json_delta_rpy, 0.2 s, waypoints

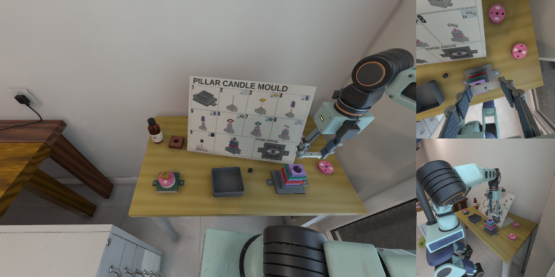R 348 -147 177, 1 -1 -100, 11 -99 1, 64. Base. Camera -4 145 622, 63 9 -77, 13 -99 0

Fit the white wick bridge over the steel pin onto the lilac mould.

{"arm": {"position": {"x": -19.7, "y": 18.5, "z": -3.0}, "rotation": {"roll": 0.9, "pitch": 0.6, "yaw": 1.0}, "grip": 0.43}}
